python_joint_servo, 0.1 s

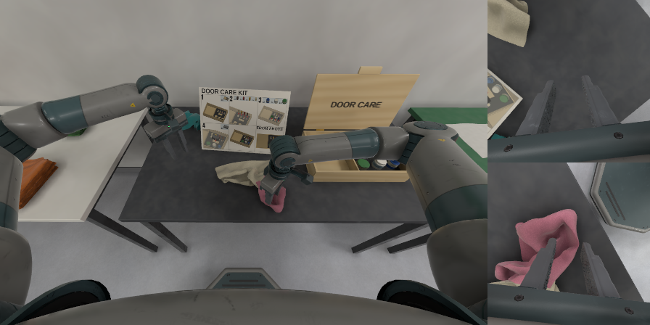R joints 73 33 -96 126 -110 87 -134, 437 -109 76, 0 0 -100, -75 66 0, 40. L joints 79 47 -83 107 -98 91 -70, 584 255 162, 0 0 -100, -77 64 0, 42. Torso joints 764. Base. Head 0 52. Camera 131 1 682, 61 0 -79, 0 -100 0
right.servo_j([1.280, 0.575, -1.672, 2.206, -1.926, 1.515, -2.339])
right.gripper.move(0.040)
left.servo_j([1.376, 0.818, -1.450, 1.871, -1.706, 1.583, -1.225])
left.gripper.move(0.042)
torso.move(0.764)
base.move(0.000, 0.000, 0.000)
head.move(0.000, 0.906)

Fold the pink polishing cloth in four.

right.servo_j([1.287, 0.577, -1.633, 2.168, -1.881, 1.539, -2.192])
